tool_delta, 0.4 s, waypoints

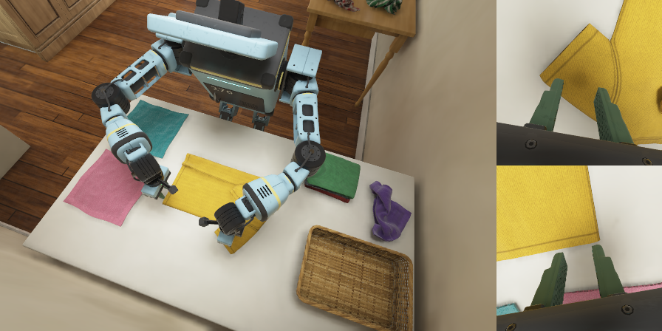R -283 885 341, 0 100 1, -31 1 -95, 30. L -20 886 184, -1 100 1, 32 0 95, 37. Base. Camera 969, 4 88 46, 100 -5 0

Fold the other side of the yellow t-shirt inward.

R505509548500500500500 L495475545500500500500
